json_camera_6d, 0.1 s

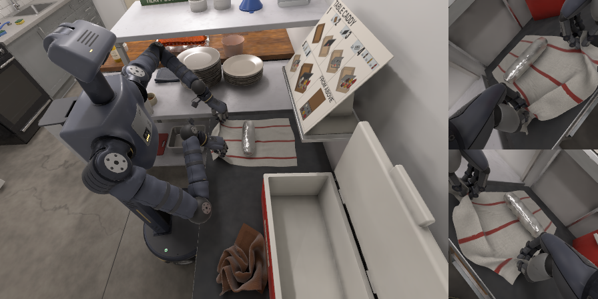R -30 11 1027, 11 61 79, 96 -28 9, 0, tips 17 44 122, 22 57 125, 4 60 124, -13 56 122, -28 58 109. L -22 -161 1163, 8 61 79, -94 -21 26, 0, tips 16 -44 121, 21 -58 125, 4 -56 124, -13 -53 121, -27 -56 109. Base. Camera 848, -9 -62 -78
{"right": {"position": [-0.030, 0.011, 1.027], "rotation": [-0.272, -0.742, 0.613, 0.957, -0.278, 0.087], "gripper": 0.000, "thumb": [0.017, 0.044, 0.122], "index": [0.022, 0.057, 0.125], "middle": [0.004, 0.060, 0.124], "ring": [-0.013, 0.056, 0.122], "little": [-0.028, 0.058, 0.109]}, "left": {"position": [-0.022, -0.161, 1.163], "rotation": [-0.324, 0.760, -0.563, -0.943, -0.211, 0.257], "gripper": 0.000, "thumb": [0.016, -0.044, 0.121], "index": [0.021, -0.058, 0.125], "middle": [0.004, -0.056, 0.124], "ring": [-0.013, -0.053, 0.121], "little": [-0.027, -0.056, 0.109]}, "base": [0.000, 0.000, 0.000]}

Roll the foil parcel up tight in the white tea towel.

{"right": {"position": [-0.017, -0.003, 1.009], "rotation": [-0.271, -0.740, 0.615, 0.955, -0.285, 0.077], "gripper": 0.000, "thumb": [0.017, 0.056, 0.117], "index": [0.021, 0.047, 0.122], "middle": [0.004, 0.058, 0.123], "ring": [-0.013, 0.055, 0.122], "little": [-0.028, 0.058, 0.109]}, "left": {"position": [-0.010, -0.173, 1.143], "rotation": [-0.325, 0.760, -0.562, -0.945, -0.232, 0.232], "gripper": 0.000, "thumb": [0.017, -0.056, 0.117], "index": [0.020, -0.047, 0.121], "middle": [0.005, -0.053, 0.123], "ring": [-0.013, -0.054, 0.121], "little": [-0.027, -0.056, 0.109]}, "base": [0.000, 0.000, 0.000]}
